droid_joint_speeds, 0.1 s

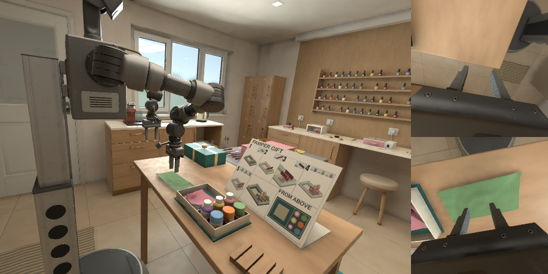R joints 81 13 -118 113 -66 -20 5, 378 -117 74, 0 0 -100, -5 100 0, 45. L joints 93 32 -116 130 -69 -14 94, 379 222 162, 0 0 -100, -100 2 0, 49. Torso joints 866. Base. Camera -50 -936 466, 59 78 -22, 80 -59 8

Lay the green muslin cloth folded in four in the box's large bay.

[-0.22, 0.03, -0.05, -0.20, 0.17, -0.15, -0.26, 0.59, 0.00, 0.00, 0.00, 0.00, 0.00, 0.00, 0.00, 0.55, 0.000, 0.000, 0.000, 0.00]
